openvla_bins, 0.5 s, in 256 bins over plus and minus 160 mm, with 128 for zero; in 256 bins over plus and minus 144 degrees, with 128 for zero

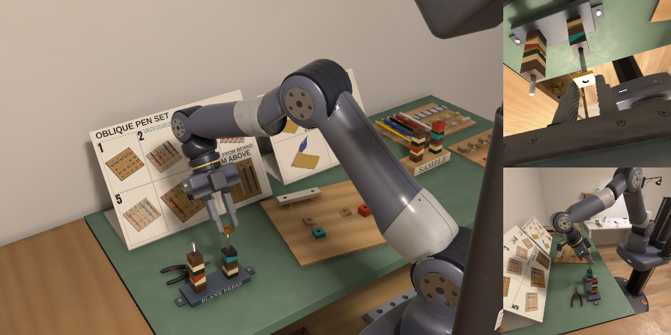R -54 120 1184, 32 95 5, 85 -31 43, 25. Base. Camera 876, -4 -85 -52

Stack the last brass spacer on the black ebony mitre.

130 160 148 128 128 128 1 128 128 128
